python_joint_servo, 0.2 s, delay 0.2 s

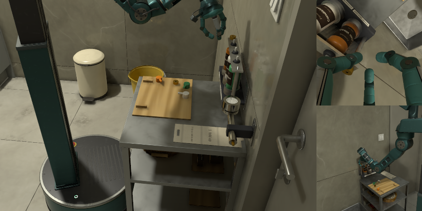R joints 6 36 90 -45 -101 -102, 607 -146 231, 33 -11 -94, 13 99 -7, 29, tips 0 -23 152, 19 11 152, -20 11 152. Torso joints 736. Base. Camera 53 -1251 773, 21 77 -60, 97 -26 1
arm.servo_j([0.110, 0.631, 1.574, -0.791, -1.767, -1.778])
arm.gripper.move(0.029)
arm.move_thumb(0.000, -0.023, 0.152)
arm.move_index(0.019, 0.011, 0.152)
arm.move_middle(-0.020, 0.011, 0.152)
torso.move(0.736)
base.move(0.000, 0.000, 0.000)

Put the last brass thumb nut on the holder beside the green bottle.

arm.servo_j([0.099, 0.259, 1.899, -0.768, -1.592, -1.808])
arm.gripper.move(0.030)
arm.move_middle(-0.020, 0.012, 0.153)
